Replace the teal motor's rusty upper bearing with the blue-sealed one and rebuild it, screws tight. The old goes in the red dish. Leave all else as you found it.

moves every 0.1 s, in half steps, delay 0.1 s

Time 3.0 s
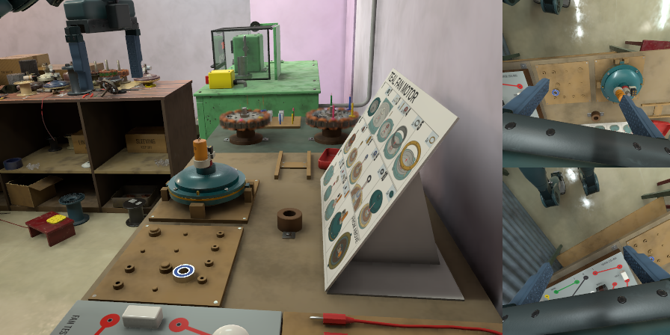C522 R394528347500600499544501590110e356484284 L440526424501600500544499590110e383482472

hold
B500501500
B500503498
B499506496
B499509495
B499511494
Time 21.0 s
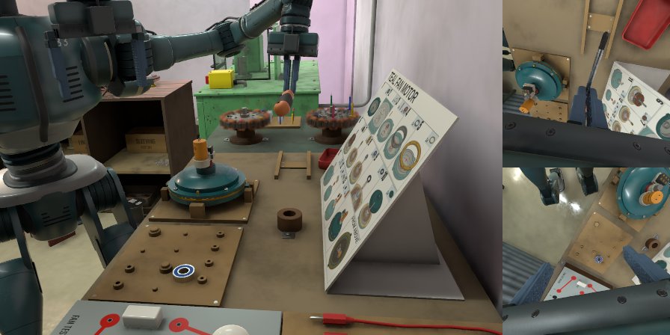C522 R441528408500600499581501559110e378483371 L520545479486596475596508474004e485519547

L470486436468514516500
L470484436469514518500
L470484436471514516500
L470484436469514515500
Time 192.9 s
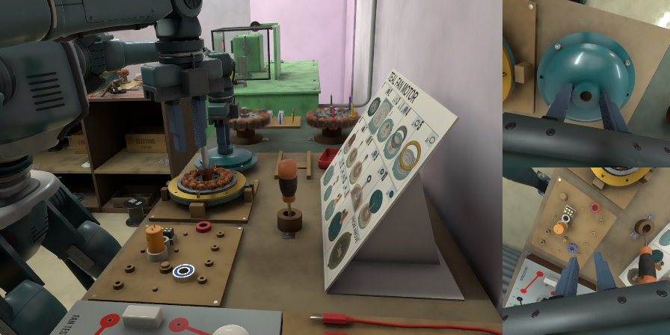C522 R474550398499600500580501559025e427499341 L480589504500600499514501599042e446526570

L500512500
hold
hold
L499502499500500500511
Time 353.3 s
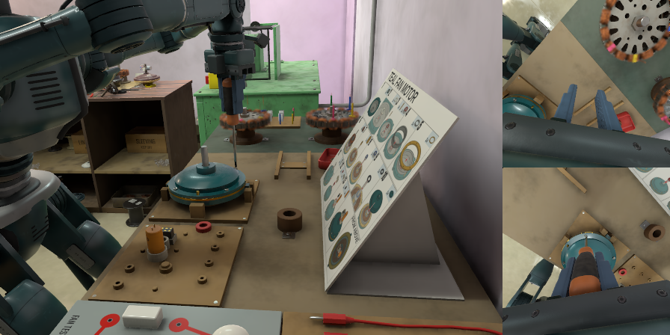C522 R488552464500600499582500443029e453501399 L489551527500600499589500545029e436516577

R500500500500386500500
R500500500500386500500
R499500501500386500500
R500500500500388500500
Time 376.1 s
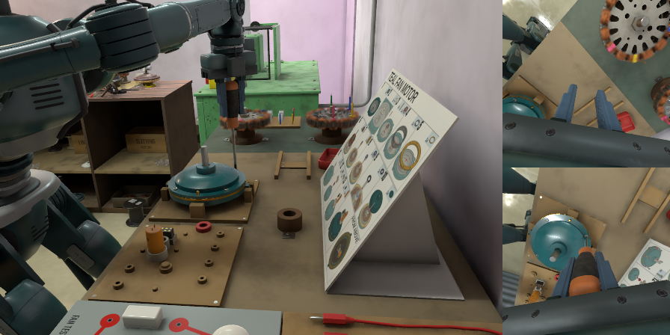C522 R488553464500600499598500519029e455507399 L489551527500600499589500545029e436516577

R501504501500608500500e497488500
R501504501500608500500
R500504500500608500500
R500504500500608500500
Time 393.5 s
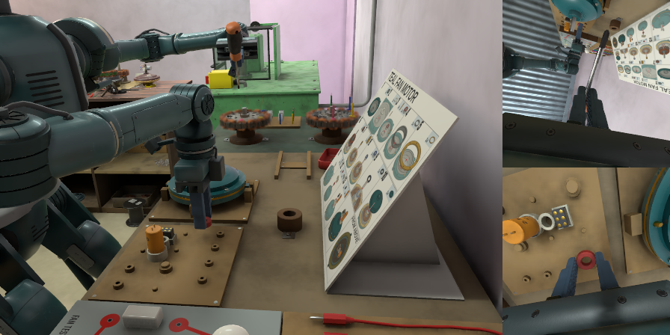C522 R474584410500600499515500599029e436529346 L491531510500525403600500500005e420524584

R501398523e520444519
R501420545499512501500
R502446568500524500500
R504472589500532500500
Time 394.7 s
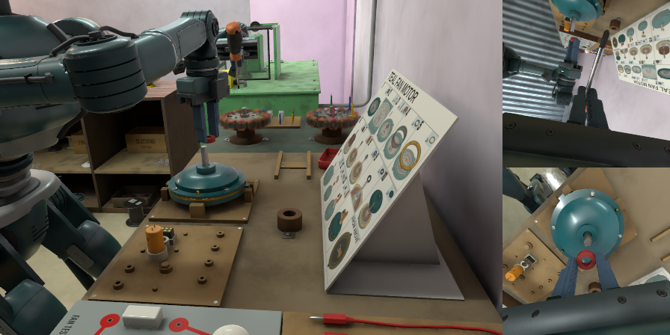C522 R476562449500600499555501583029e454517379 L491531510500525403600500500005e420524584

hold
R489504512
R479508522
R481516520
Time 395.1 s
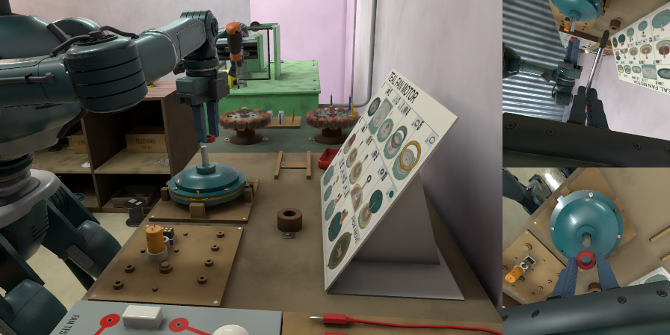C522 R474562451500600499555501583029e454517380 L491531510500525403600500500005e420524584

R490520510
R496520504
R499516501
R499510501
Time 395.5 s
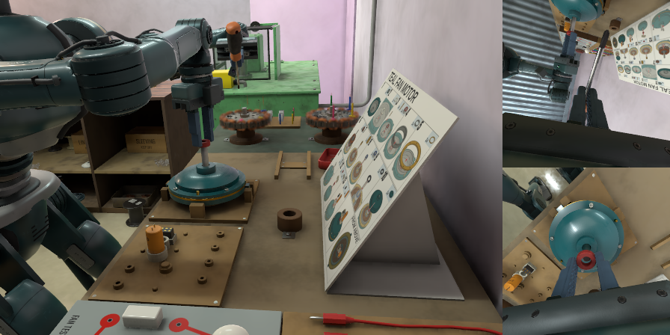C522 R472566453500600499555501583029e454519381 L491531510500525403600500500005e420524584

hold
hold
R500506500
R500510500
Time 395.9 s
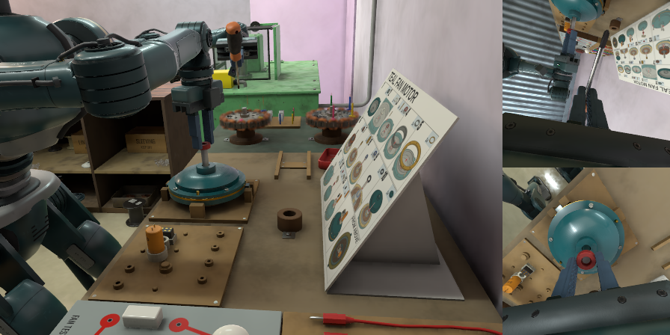C522 R472567453500600499555501583029e454519381 L491531510500525403600500500005e420524584

hold
hold
hold
R499520501
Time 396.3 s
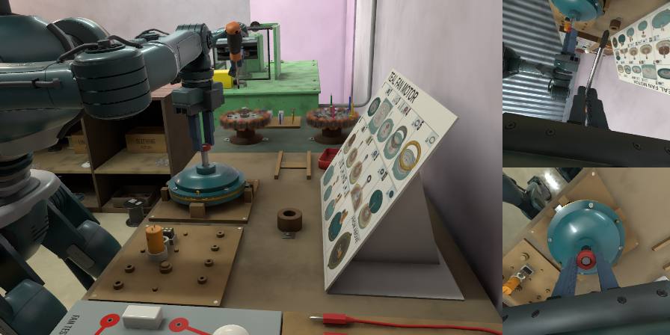C522 R472568453500600499555501583029e454520381 L491531510500525403600500500005e420524584

R499536501
R499540501
R499536501
R500530500
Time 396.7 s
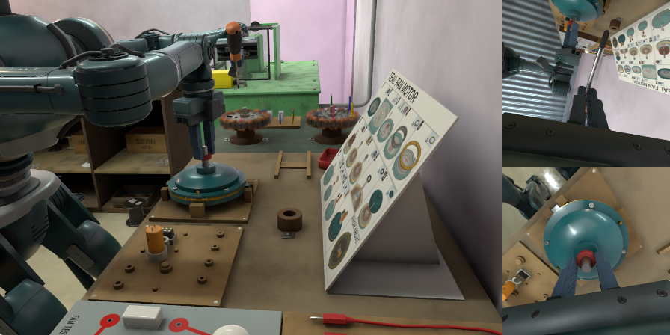C522 R472575453500600499555501583029e454523381 L491531510500525403600500500005e420524584

R500524500
hold
R499508501
hold
hold
R500500500
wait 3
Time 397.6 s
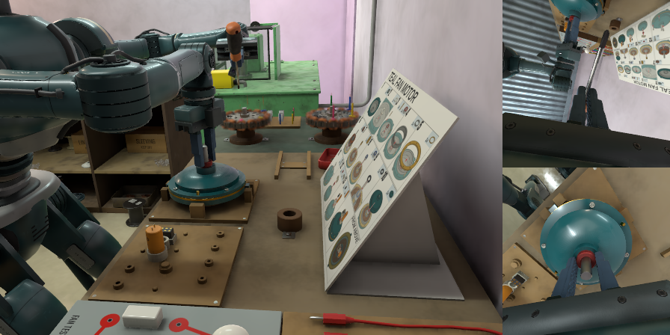C522 R472577453500600499555501583029e454524381 L491531510500525403600500500005e420524584

R500500500500500500513
hold
hold
hold
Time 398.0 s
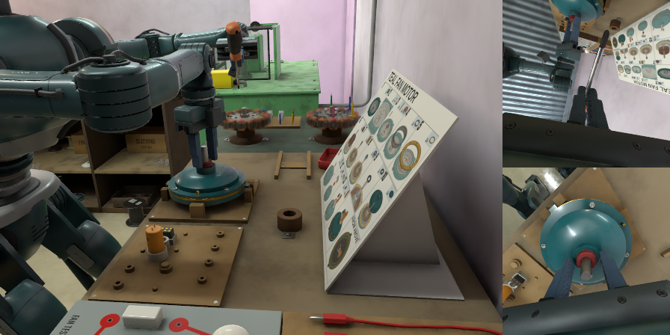C522 R472577453500600499555501583042e454524381 L491531510500525403600500500005e420524584

R500494500
R499476501
R499452501
R499426499
R497416486500498500540
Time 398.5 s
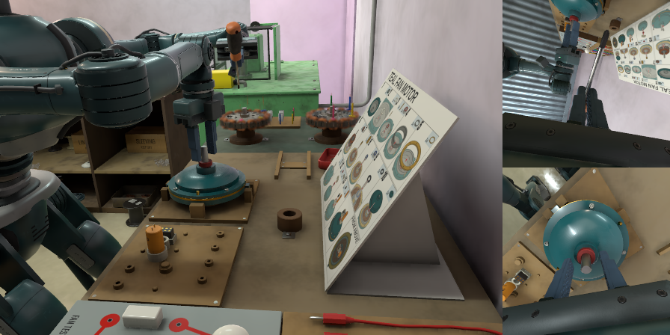C522 R472567453500600499555500583042e454519381 L491531510500525403600500500005e420524584

R489430459499490501540
R481456433499484501540
R476488414500480500538
R472510407500478500500
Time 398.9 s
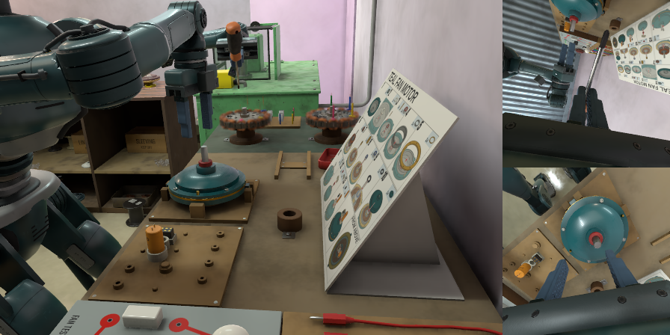C522 R469557443500600499548501588068e451515370 L491531510500525403600500500005e420524584

R472518405500476500500
R473520403500476500500
R473520403499478501500
R472520405499478501500
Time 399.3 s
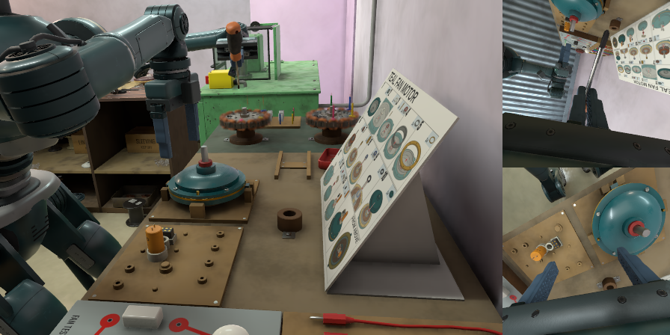C522 R463560423500600500532500595092e440519350 L491531510500525403600500500005e420524584

R473522406499476501500
R479534414499480501500
R490558435499486501500
R499572460500492500500
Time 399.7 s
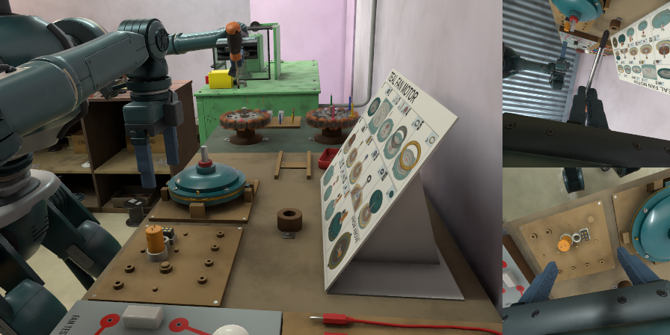C522 R458569403499600500516501599092e426525336 L491531510500525403600500500005e420524584

R507564481
R507544493
R504520498
hold
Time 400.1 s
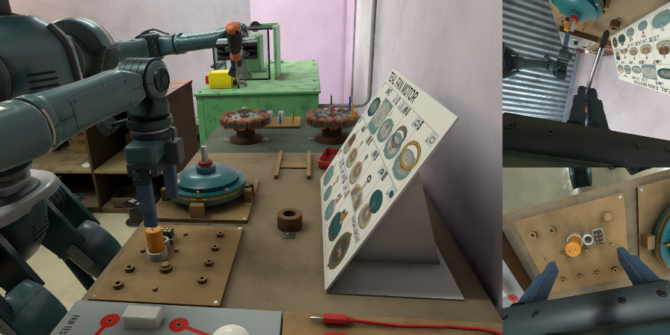C522 R459579400499600500515500599092e424529335 L491531510500525403600500500005e420524584

hold
R494514503
R487532505
R485548505e494512497
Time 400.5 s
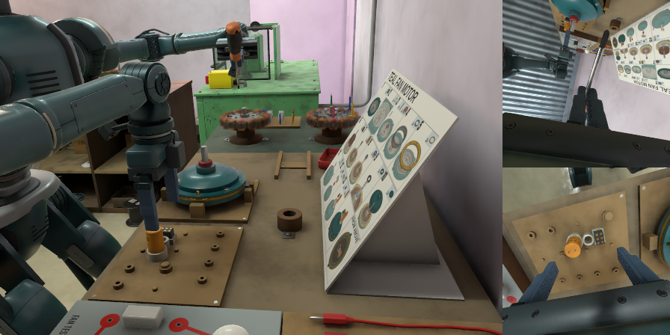C522 R458581400499600500515500599092e423531335 L491531510500525403600500500005e420524584

R483556503499500499500e494520500
R489552503e497520503
R496540502
R500530500
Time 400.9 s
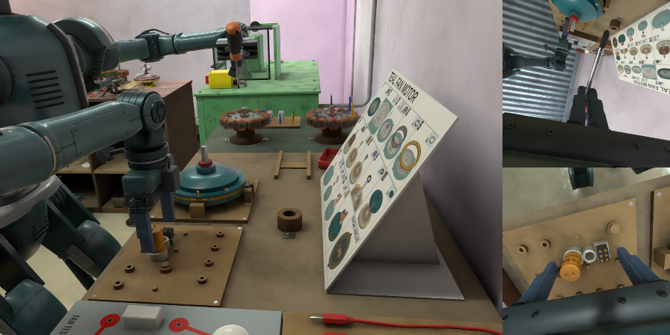C522 R455592401500600499515501599092e422534335 L491531510500525403600500500005e420524584

R500524500
R500514500
hold
hold
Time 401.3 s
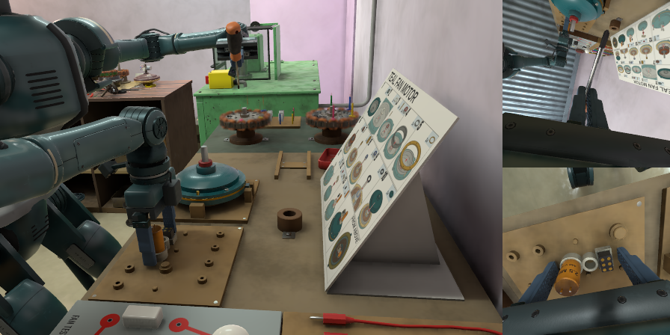C522 R455596401500600499515501599092e422536335 L491531510500525403600500500005e420524584

R500500500500498500480
hold
hold
hold
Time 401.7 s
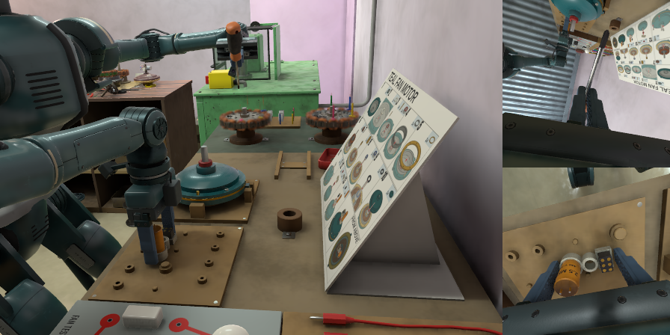C522 R455596401500600499514501599077e422536335 L491531510500525403600500500005e420524584

R500496500
R500478500
R500454500500502500495
R500424500
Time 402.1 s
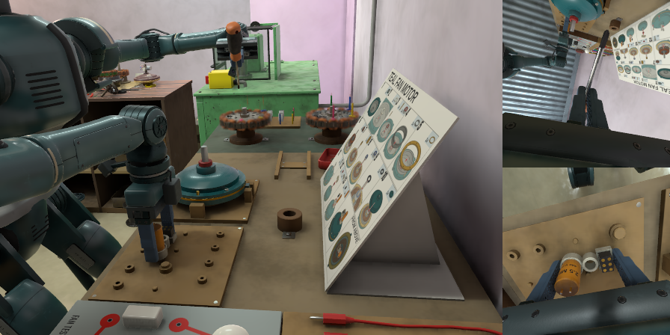C522 R455593401500600499514501599077e422534335 L491531510500525403600500500005e420524584

R501402501
R504394507
R509398520
R520416546
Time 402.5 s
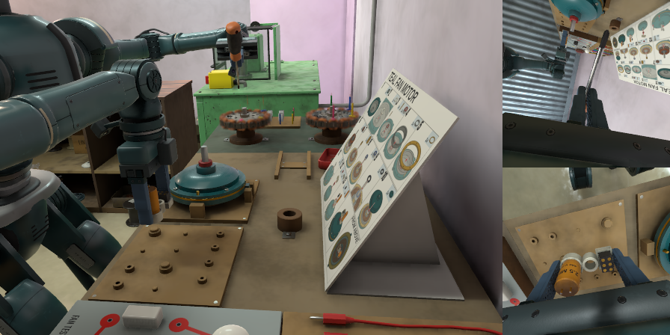C522 R456572402500600499515501599077e426525336 L491531510500525403600500500005e420524584

R530438573
R539466592501500501500e576476577
R544488599e572482587
R544498602
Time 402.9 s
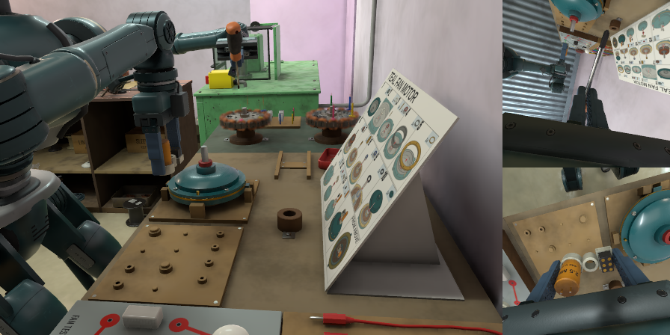C522 R464561421499600499515501599077e441519352 L491531510500525403600500500005e420524584

R544502602
R544502599
R542504595
R535502580
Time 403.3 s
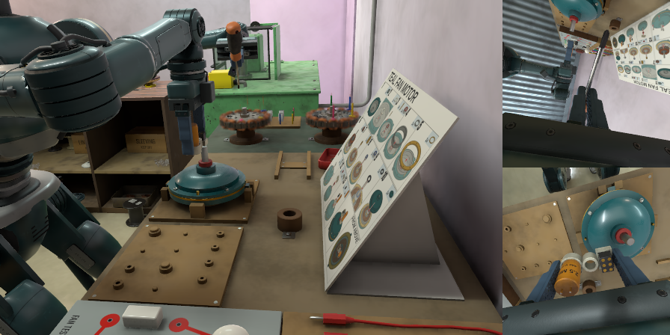C522 R474561442499600499515501599077e452518372 L491531510500525403600500500005e420524584

R524502556
R513502527
R506500508500500500500
hold
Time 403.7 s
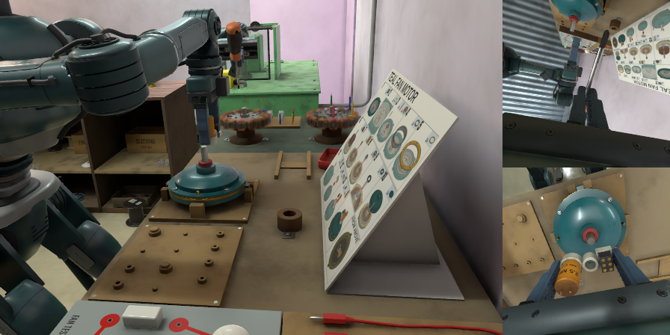C522 R477561450500600499515501599077e454518380 L491531510500525403600500500005e420524584

hold
R483506506
R469512512
R472518512
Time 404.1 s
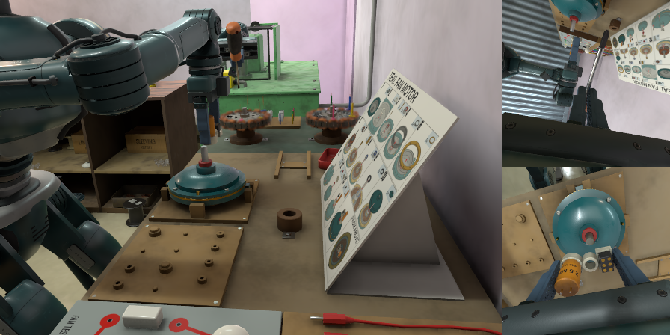C522 R474562451500600499515501599077e454518380 L491531510500525403600500500005e420524584

R483522509
R493520504
R497516500
hold
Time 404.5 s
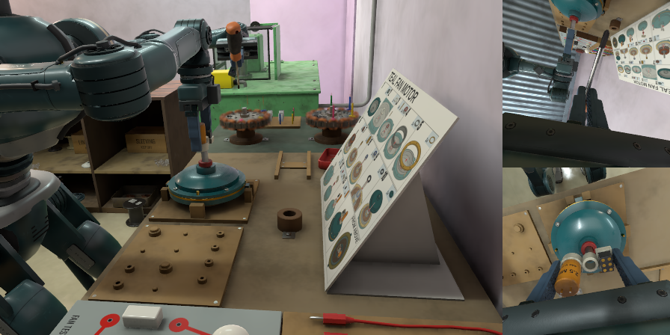C522 R472566452500600499515501599077e454521380 L491531510500525403600500500005e420524584

R500504500
hold
hold
R500514500
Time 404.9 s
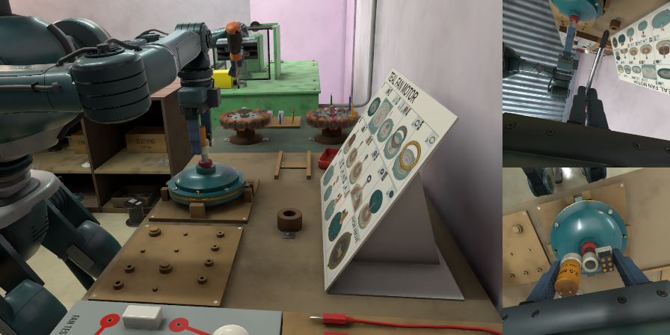C522 R472567452500600499515501599077e454521380 L491531510500525403600500500005e420524584

R500528500
R500532500
R500524500
R499518501
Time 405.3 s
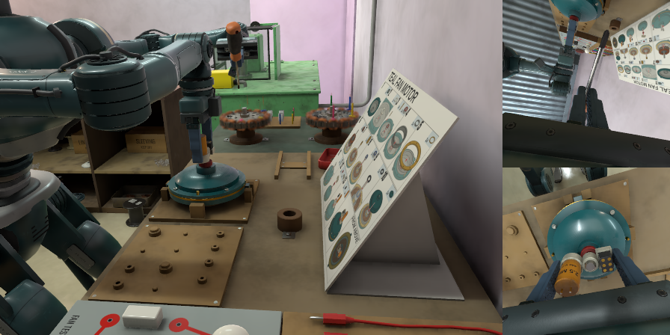C522 R472573452500600499515501599077e454524380 L491531510500525403600500500005e420524584

R499514501
R499508501
hold
hold
R500500500500500500500
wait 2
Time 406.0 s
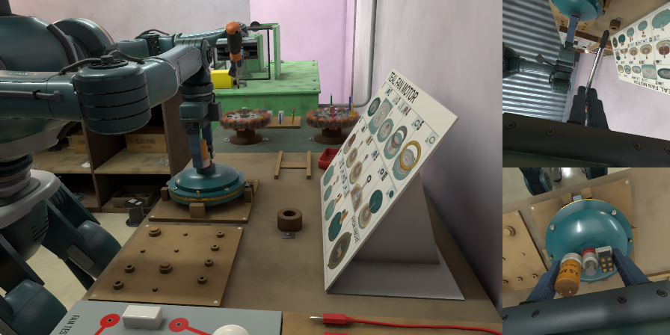C522 R472574452500600499515501599077e454524380 L491531510500525403600500500005e420524584

hold
R500500500500500500515
hold
hold
hold
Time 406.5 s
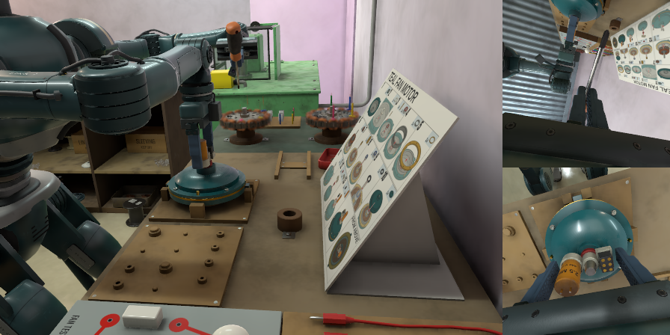C522 R472574452500600499515501599092e454524380 L491531510500525403600500500005e420524584

R500492500
R500476500501500501500
R500452500
R501426499
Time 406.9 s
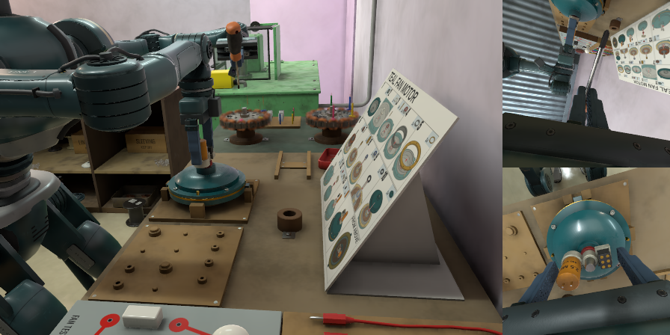C522 R472567452499600499515501599092e454522380 L491531510500525403600500500005e420524584

R497412492
R489414471e488434475
R483428445e479440450
R475448424e470454430
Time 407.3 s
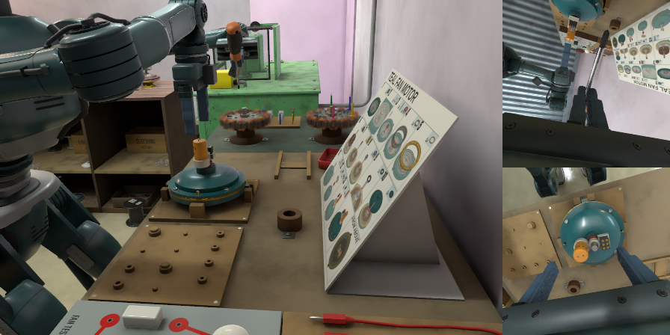C522 R469550444500600499515501599092e452510375 L491531510500525403600500500005e420524584

R471466412e460462418
R469474407e454472415
R469476410
R469476410
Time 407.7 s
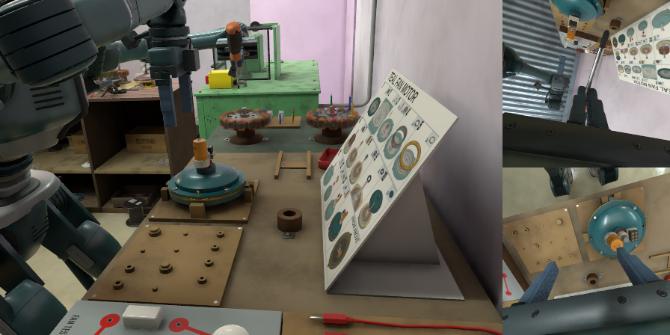C522 R463545427500600500515500599092e442504357 L491531510500525403600500500005e420524584

R472478416e449496435
R478482436e452484449
R486488459e464478468
R494494483
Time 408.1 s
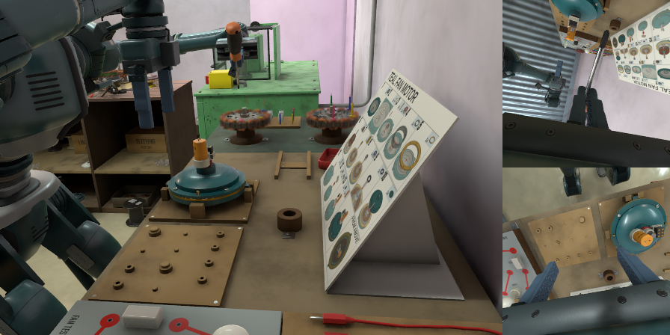C522 R458541413499600500515500599092e432502345 L491531510500525403600500500005e420524584

R498500496
hold
R500500500499500499500
hold
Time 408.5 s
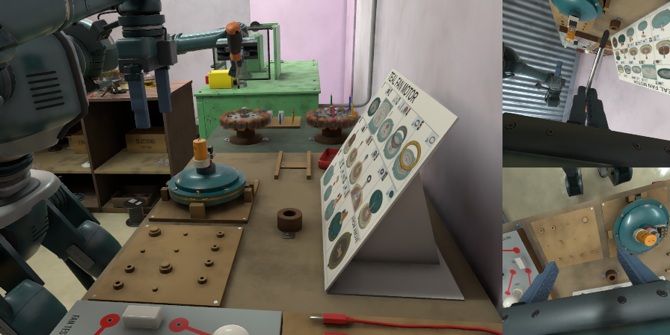C522 R458541412499600499515501599092e432502345 L491531510500525403600500500005e420524584

R500500500
B500500498
B500501492
B499502481
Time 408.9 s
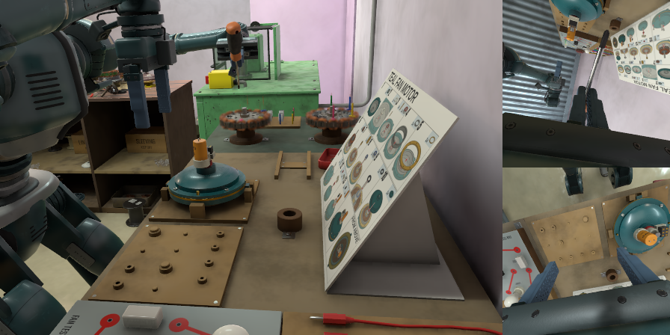C522 R458541412500600499516501599092e431502344 L492531509499525403600500499005e421524584

B499504469
B498505458
B498507448
B498508440
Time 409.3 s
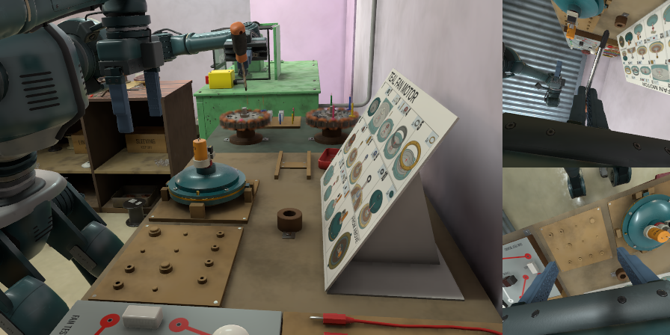C522 R450541403500600499530501595092e417502341 L497531495485525404599500485005e436524580

B498508433
B497508428
B497509423
B497510421
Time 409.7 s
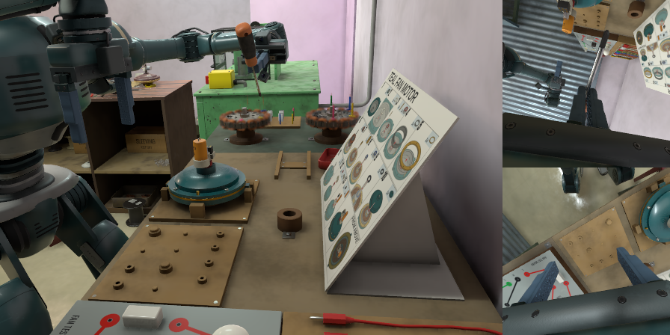C522 R436541392500600499550501587092e391502338 L503531471465525410593500463005e460524568

B498510420
B498510422
B497509424
B497509429
